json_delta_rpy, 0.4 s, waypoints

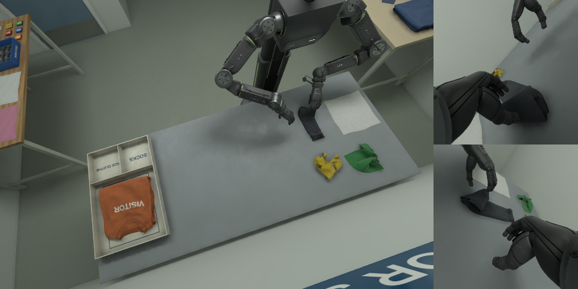R 406 -141 101, 0 0 -100, 54 84 0, 46, tips 13 11 104, 18 69 106, 3 68 105, -10 69 102, -23 71 92. L 354 60 66, 28 -12 -95, -88 36 -31, 45, tips 12 -11 105, 18 -69 106, 3 -68 105, -10 -69 102, -24 -70 92. Base. Camera 857 -624 1187, -36 3 -93, 27 96 -7

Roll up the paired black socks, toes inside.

{"right": {"position": {"x": 0.1, "y": 0.0, "z": 0.1}, "thumb": {"thumb_x": 0.1, "thumb_y": -0.3, "thumb_z": 0.0}, "middle": {"middle_x": 0.0, "middle_y": 0.1, "middle_z": 0.0}, "ring": {"ring_x": 0.0, "ring_y": 0.1, "ring_z": 0.0}, "little": {"little_x": 0.4, "little_y": 0.0, "little_z": 0.6}}, "left": {"position": {"x": 1.3, "y": 0.1, "z": -32.5}, "rotation": {"roll": -1.3, "pitch": -3.6, "yaw": -0.5}, "grip": 0.57, "thumb": {"thumb_x": 0.1, "thumb_y": 0.4, "thumb_z": 0.0}, "index": {"index_x": 0.0, "index_y": -0.3, "index_z": 0.0}, "middle": {"middle_x": 0.0, "middle_y": -0.1, "middle_z": 0.0}, "ring": {"ring_x": 0.0, "ring_y": -0.2, "ring_z": 0.0}, "little": {"little_x": 0.1, "little_y": -0.2, "little_z": 0.0}}, "base": {"forward": 0.2, "left": 0.1, "turn_left": 0.0}}
